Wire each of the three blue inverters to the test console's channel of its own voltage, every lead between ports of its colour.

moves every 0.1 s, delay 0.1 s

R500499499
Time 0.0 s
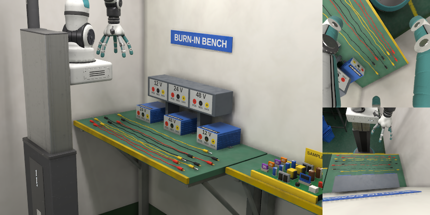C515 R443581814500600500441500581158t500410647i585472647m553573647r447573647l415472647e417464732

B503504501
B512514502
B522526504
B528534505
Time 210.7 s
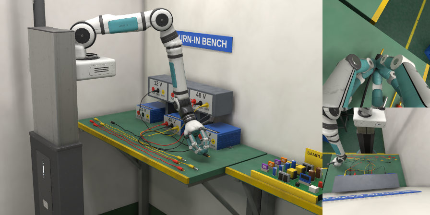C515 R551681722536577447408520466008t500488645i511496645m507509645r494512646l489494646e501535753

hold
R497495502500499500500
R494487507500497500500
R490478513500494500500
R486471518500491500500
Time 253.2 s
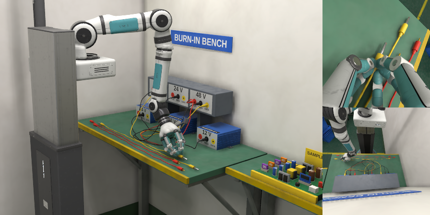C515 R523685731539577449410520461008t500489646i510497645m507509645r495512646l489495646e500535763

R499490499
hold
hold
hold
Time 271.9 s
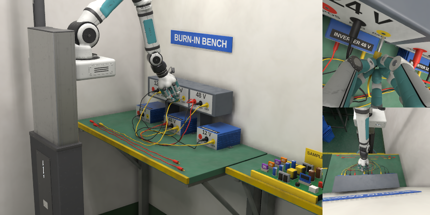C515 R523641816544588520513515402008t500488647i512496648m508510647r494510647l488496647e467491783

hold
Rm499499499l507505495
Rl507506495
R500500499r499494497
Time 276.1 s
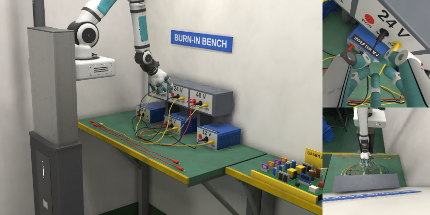C515 R509632819547577544548519415026t500479647i521493647m512517647r487516646l481494646e462485779

R463506503500482500500
R463508504501482501500
R464510505501482501500
R464512506500482500500r501500500
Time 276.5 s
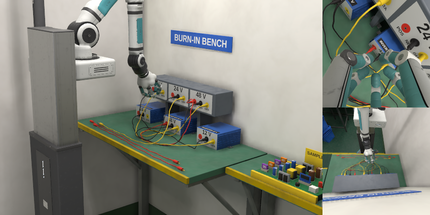C515 R492636822533577555570520431026t500479647i521493647m512517647r487517646l480494647e462486780

R464514507500482500500
R464515509501482500500
R465516509501482500500
R465517509500482501500
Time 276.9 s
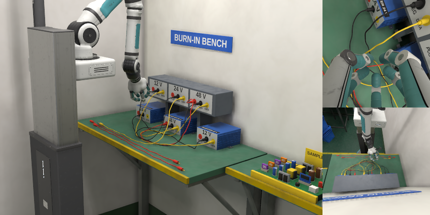C515 R476642826517577562586519452026t500479647i521493647m512517647r488517646l480494647e465491786

R465518510500482501500
R466519511500482500500
R466520512500482500500
R466520512500482500500
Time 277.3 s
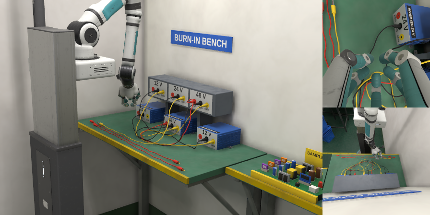C515 R460651831500577564596519477026t500479647i521493647m512517647r488517646l480494647e466500795

R466521512501482501500
R467521513501482501500
R468522514500482500500
R469523515500482500500
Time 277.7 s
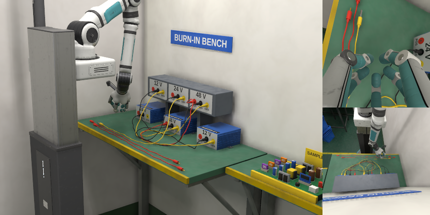C515 R445661838482577561598520505026t500479647i521493647m512517647r488517646l480494647e464510806

R471523515500483500500
R474521514500484500500
R479518513500486501500
R486514510500490501500
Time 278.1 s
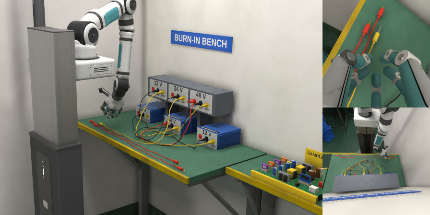C515 R432671845467577555594520529026t500479647i521493647m512517647r488517646l480494647e457520816

R492510506500493500500
R496504502
hold
hold
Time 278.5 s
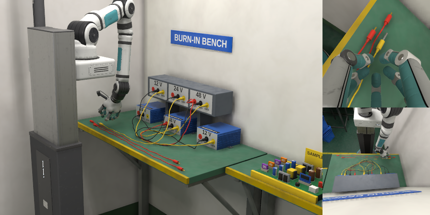C515 R428675847462577551591520537026t500479647i521493647m512517647r488517646l480494647e455525819

hold
R497500505
R494501511
R491504516501501500500
R489508519
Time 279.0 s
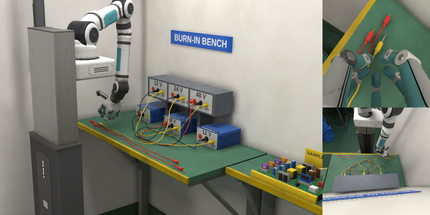C515 R427675850462577551591520537026t500479647i521493647m512517647r488517646l480494647e453525820

R488513520500501500500
R490518518
R493519512
R496518506
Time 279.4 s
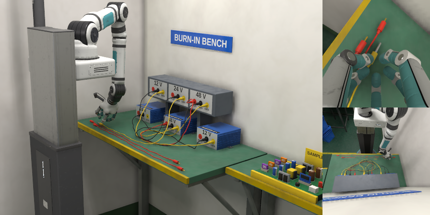C515 R423681859463577552591520536026t500479647i521493647m512517647r488517646l480494647e446531825

R498514502
R499510500t500502500i498501500m499498500r501499500l502500500
R500505499t500506500i494502500m497496500r503496500l505501500
R501502498m497496500
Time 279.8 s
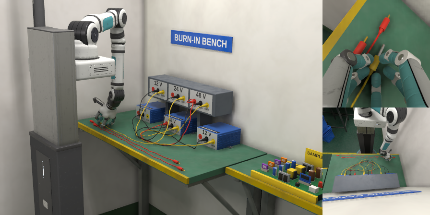C515 R421688861463577552591520536025t500479647i520493647m512517647r489516646l481493646e445538827

R500502498t500506499i494502499m497495499r502496500l504503500
R500502499t500505500i494502500m496495500r502496501l504503500
R500502499t500501499i498501499m499499499r499499500l500503499
Rt500504498i494502497m496495497r502495497l505504497
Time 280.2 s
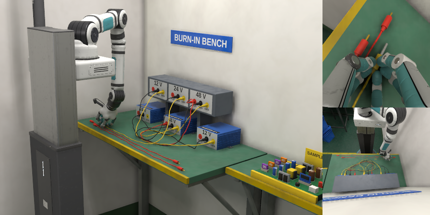C515 R422689860463577552591520536012t500487647i514495647m509511647r493512646l487493647e445539827

R500498500t500506497i492503495m495493495r503493496l507506496
R500493499
R500488499t500505498
R500485498l507504496
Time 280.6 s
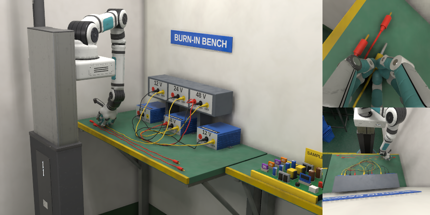C515 R422688861463577552591520536008t500489646i510497645m507509645r494512646l488494646e445538827

R500483499
R500484499
R500489499
hold
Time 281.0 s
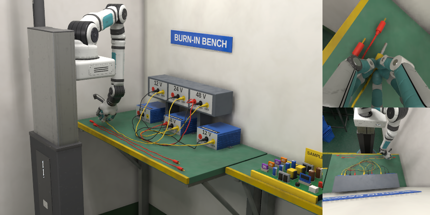C515 R422682861463577552591520536007t500489646i510497645m507509645r494512646l489494646e445532826

hold
hold
R502493497500504500500
R505486494500509500500
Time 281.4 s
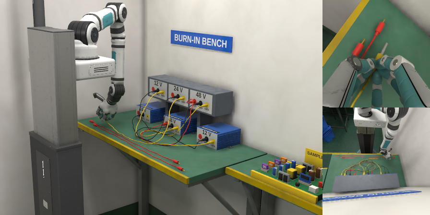C515 R422680860463577552592520535007t500489646i510497645m507509645r494512646l489494646e445531826

R509482493501512500500
R512481493501515500500
R513482495500516500500
R514484497500516500500
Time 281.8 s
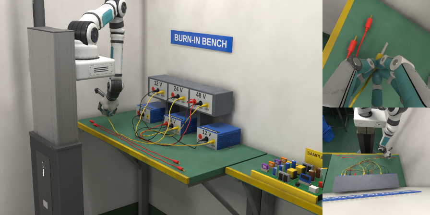C515 R427673858474576559597520516007t500489646i510497645m507509645r494512646l489494646e444524824

R515487499500516500500
R515489500500516500500
R515490501501516500500
R516492501501516499500
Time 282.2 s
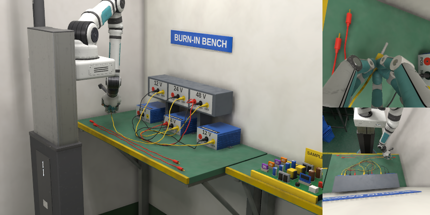C515 R434668859489576564598520492007t500489646i510497645m507509645r494512646l489494646e443518822

R517493501500516499500
R516494502500517500500
R516495502501517500500
R516496503501516500500
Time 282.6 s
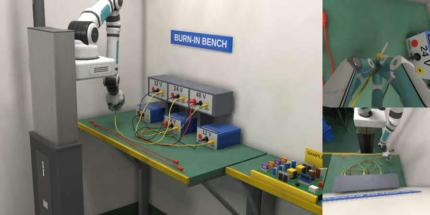C515 R442665860506576565592520468007t500489646i510497645m507509645r494512646l489494646e440516822

R517497503500516499500
R517498503500516499500
R516499503501516500500
R516500503501516500500
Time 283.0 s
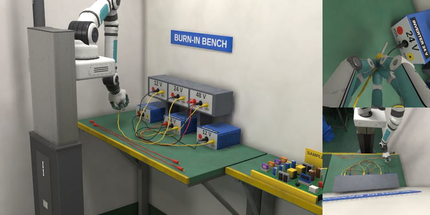C515 R450664862521576562582520447007t500489646i510497645m507509645r494512646l489494646e437515822

R516501502500516499500
R515502502500516499500
R515503502500517500500
R517505503500517500500
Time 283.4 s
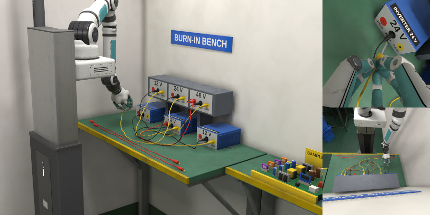C515 R457666863536575555566521428007t500489646i510497645m507509645r494512646l489494646e434516824

R517509503500516500500
R517512504500516499500
R518518505500515499500
R518524505500513500500
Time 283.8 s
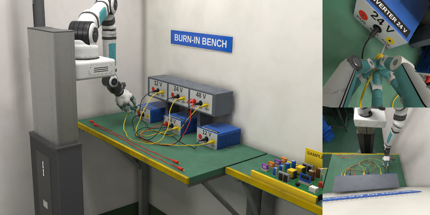C515 R466671865549575544547520414007t500489646i510497645m507509645r494512646l489494646e433521826

R515524504500508500500
R509518503500503500500
R504509501
R501502500
